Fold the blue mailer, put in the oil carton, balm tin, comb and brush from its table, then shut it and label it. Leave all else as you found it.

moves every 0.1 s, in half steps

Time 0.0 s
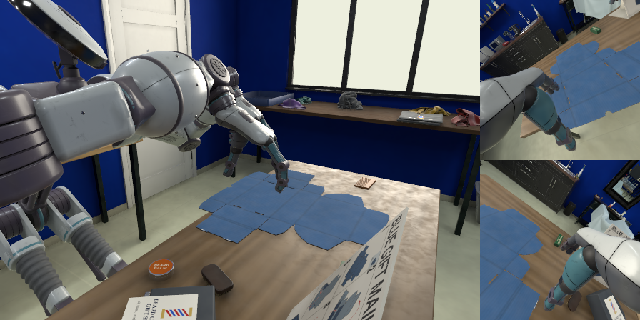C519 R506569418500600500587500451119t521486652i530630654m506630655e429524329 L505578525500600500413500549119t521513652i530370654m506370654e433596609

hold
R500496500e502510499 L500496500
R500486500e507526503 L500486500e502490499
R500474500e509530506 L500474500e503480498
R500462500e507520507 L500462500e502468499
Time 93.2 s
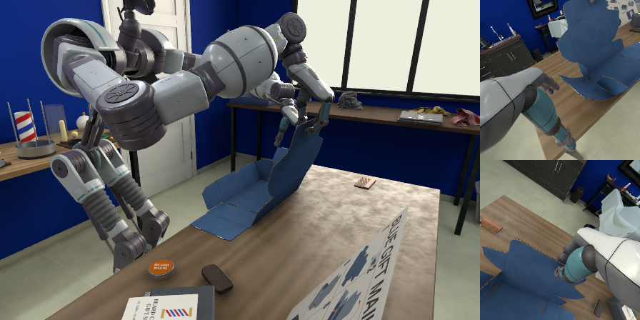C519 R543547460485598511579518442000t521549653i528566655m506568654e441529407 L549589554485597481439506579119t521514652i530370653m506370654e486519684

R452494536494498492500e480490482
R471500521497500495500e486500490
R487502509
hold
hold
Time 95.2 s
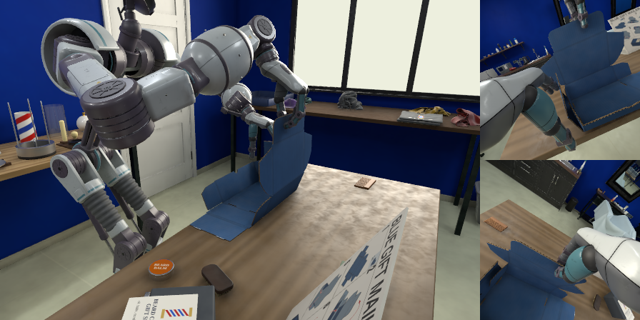C519 R531546468493600505581508442000t520549653i528566655m506567654e436528404 L521587525519590461423538551119t521513652i529370653m506370654e483548677

R490502507498498497500 L469514456492464479500t500491501i501509501m500509500e502604426
R490502507 L487510468495476482500t500495500m500511500e500572441
R492502506499500498500 L503508476498490487500t500501500i501506500m500505500e500538466
R491502509498500497500 L511508480499502491500t500498500i500502500m501500500e501516484
R491502509496500498500 L513508484497506492500t500488501i500506501m500501500e501504494
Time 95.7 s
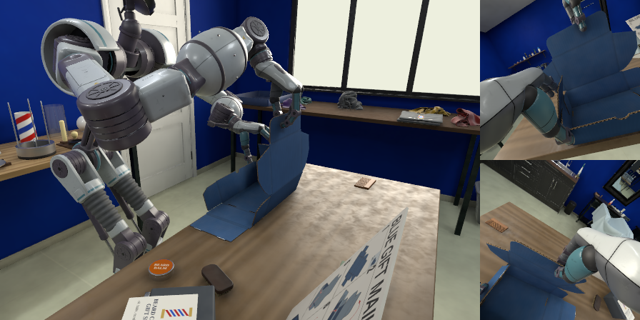C519 R529546470497600503582504443000t520549653i528566655m506567654e435529403 L519588517538584460422552535105t521506653i530380654m506380654e484564665

R493502507497500500500e498488497 L510506486497506492500t500478502i500511502m500504500e500502497
R495502506499500498500e495480493 L510504486500508493500t501479502i500512502m500506500e500502497
R493502505e494478492 L508506487498510494500t501487501m500506500e498500501
R493502505500500500500e495482493 L506504488497510495500t500498499i500502499m500503500
L504502495t500504499i501498499m499500500
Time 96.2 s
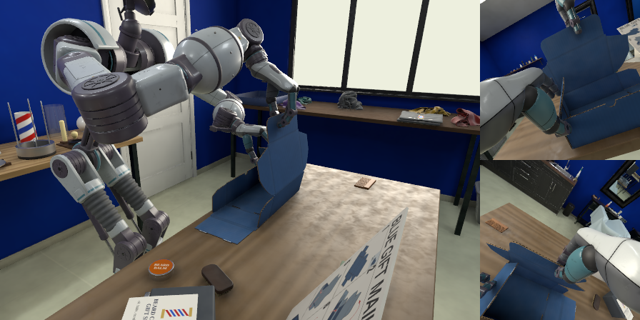C519 R527546471499600501582502443000t520548653i528566655m506567654e434525401 L522589513540580456428557540079t522488655i529391656m506387654e483564665

R500500503500500500500 Lt500503499i501499499m499500500
Lt500504500i501496500m500498500
Lt500507500i500496500
Lt500504500i500499500m501502500
Lt500499499i500502499
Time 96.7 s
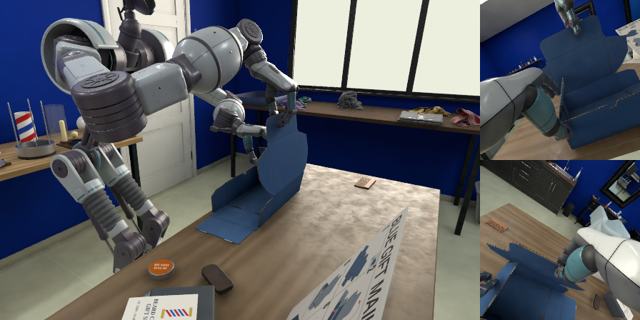C519 R527546471499600501582501443000t520548653i528566655m506567654e434524401 L522589513540580455429558540089t521496654i529387655m506385654e483563665

Lt500497499
R503500498500498500500 L501502494500506500500t500493500i500505500m500502500
R505500494498494497500 L503504480502512499500
R502502496495492493500 L503504473506518498500t500493501i501505501m500502500
R492504503494496492500 L499506478509520499500t500494500
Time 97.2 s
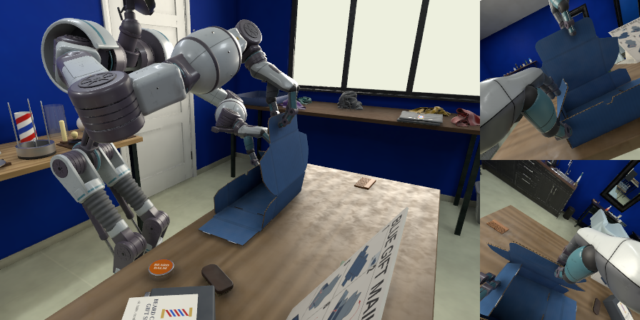C519 R527546470502600499584498446000t520549653i528566655m506567654e432524400 L522589510537581454432557546082t521492654i529390655m506389654e485562664

R482504513494500492500 L496510488512522499500m500502500
R474506518494500492500 L497514492514522502500t500498500i501502500m500501500
R469508522492500489500 L501512494516522506500i501501500
R464512523490500485500 L502512496517522507500i501502500
R464512523490500485500t505526490m500494498e493506497 L502512496517520507500
